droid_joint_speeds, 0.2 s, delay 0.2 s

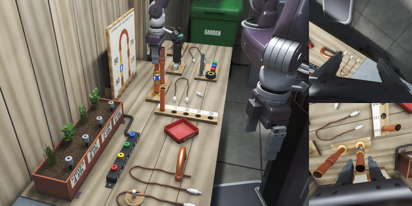R joints 17 48 8 100 0 25 6, 455 -313 202, 0 0 -100, 40 92 0, 40. L joints 39 12 28 116 0 24 -39, 301 380 289, 1 0 -100, 0 100 0, 94. Torso joints 868. Base. Camera 628 869 744, -12 -83 -55, -99 14 0

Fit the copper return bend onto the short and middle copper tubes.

[0.00, -0.21, -0.05, 0.09, 0.00, 0.18, 0.04, 0.58, 0.01, 0.00, 0.00, 0.00, 0.00, 0.00, -0.01, 0.00, 0.000, 0.000, 0.000, 0.00]
